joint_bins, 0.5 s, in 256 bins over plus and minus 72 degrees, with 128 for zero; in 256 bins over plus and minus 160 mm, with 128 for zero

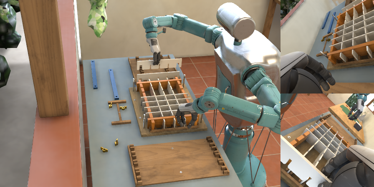R joints 102 59 -73 102 118 -80 -46, 487 -221 961, 0 -1 -100, 0 100 -1, 0, tips 15 40 124, 25 54 125, 6 54 125. L joints 143 84 -116 112 113 -66 -24, 469 348 969, 0 0 -100, -64 77 0, 16, tips 15 -31 124, 23 -62 126, 6 -62 126. Torso joints 186. Base. Camera 885 1473 1933, -15 -81 -56, -99 17 2

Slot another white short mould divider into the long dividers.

132 99 120 128 114 144 153 1 128 128 128 128 128 128 128 128 128 128 128 128 128 128 128 128 42 128 128 128 128 128 128 128 128 128 128 128 128 128
